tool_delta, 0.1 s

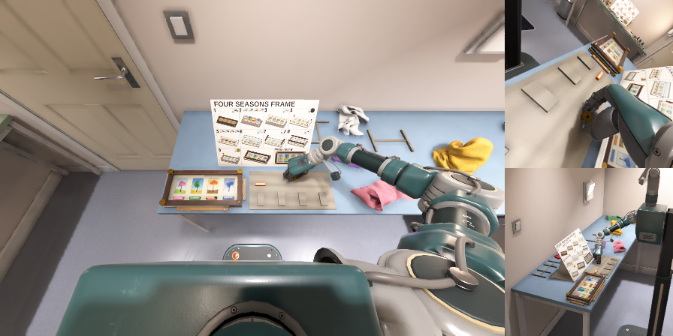R 185 693 317, 0 100 1, -98 0 -18, 16, tips 15 31 124, 24 61 125, 6 63 125, -10 43 56, -22 42 51. Base. Head 0 62. Camera 1494, 0 88 47, 100 0 0

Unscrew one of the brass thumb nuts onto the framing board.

R500500502500500500485t500503500i500499500m500498500r500500501l501499501 B500500500
